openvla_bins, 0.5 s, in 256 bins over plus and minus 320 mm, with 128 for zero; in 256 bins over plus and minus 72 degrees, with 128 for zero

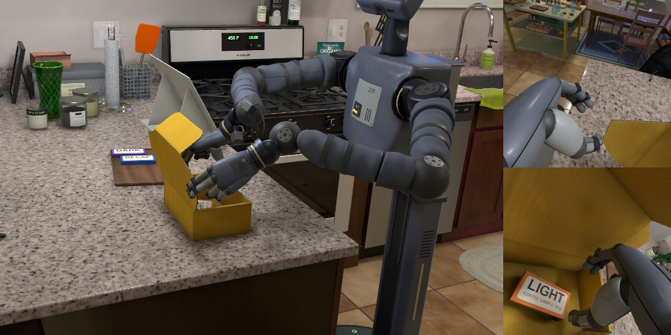R -130 16 1677, -12 85 51, -99 -15 3, 65, tips 15 7 124, 24 87 126, 7 86 125, -10 41 62, -22 40 56. L -113 44 1421, -62 48 62, 57 -26 78, 43, tips 15 -18 124, 24 -75 126, 6 -76 125, -10 -40 66, -21 -39 60. Base. Camera 735, 6 -93 -35

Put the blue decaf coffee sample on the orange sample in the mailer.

106 105 176 80 149 147 174 128 128 128 128 128 128 128 128 128 128 128 129 128 128 128 128 128 128 128 128 128 113 128 128 128 128 128 128 128 128 128 128 128 128 128 128 128 128 128 128
